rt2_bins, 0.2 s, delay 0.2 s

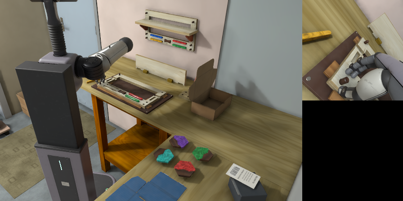R 419 -37 932, 0 0 -100, 87 -49 0, 25, tips 13 22 105, 20 57 105, 6 61 105, -8 33 55. Base. Camera -1026 -652 1728, 84 14 -53, 17 -98 1

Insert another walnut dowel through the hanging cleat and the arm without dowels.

0 128 128 129 128 128 128 176 128 128 128 128 128 128 128 127 128 128 128 128 128 128 128
